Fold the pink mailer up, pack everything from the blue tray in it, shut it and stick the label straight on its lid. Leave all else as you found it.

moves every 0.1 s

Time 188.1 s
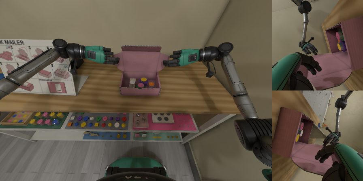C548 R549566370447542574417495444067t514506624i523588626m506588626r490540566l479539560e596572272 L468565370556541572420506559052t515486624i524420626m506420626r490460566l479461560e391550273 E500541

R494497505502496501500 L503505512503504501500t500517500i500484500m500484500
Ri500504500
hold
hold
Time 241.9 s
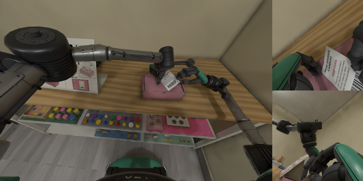C548 R556574339407536505466408516011t514533624i523560625m506559625r490541563l478539557e600582255 L531587352500600503496503400042t515482624i524425625m506424625r490460566l479461560e449523301 E500541

Li501497500
hold
hold
Li500500501
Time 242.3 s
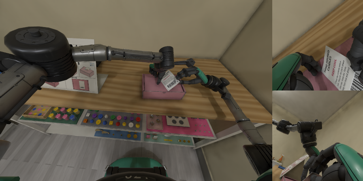C548 R556574339407536505466408516011t514533624i523560625m506559625r490541563l478539557e600582255 L531587353500600503496503400043t515482624i524422625m506425625r490460566l479461560e449523301 E500541

Li500501500
hold
Rt501500500 Li499502500
L500499499
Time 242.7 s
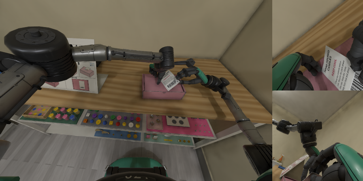C548 R556574339407536505466408516011t514533624i523560625m506559625r490541563l478539557e600582255 L531587353500600503496503400043t515482624i524423625m506425625r490460566l479461560e449523301 E500541

L500489499t500499500i499502500
R500501500t500499500i500496500m500495500r500500503l500500503 L500477500e497487498
R501502499 L499471500m500500499e498484498
Ri500496500m500495500 L501477499500502500500
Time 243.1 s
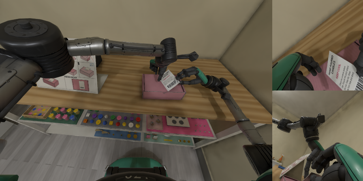C548 R556575339407536505466408516009t515533624i524557625m506556625r490541565l478539559e600582255 L531579352500600502496502400042t516481624i523425625m506425626r490460566l479461560e449519300 E500541

Ri500496500m500495500 L505490498500505500500
Ri500496500 L508497499500508500500
Ri500496500 L508501498500509500500
R497501499500503499500t501504500i500500499m500499499 L507501498500508500500
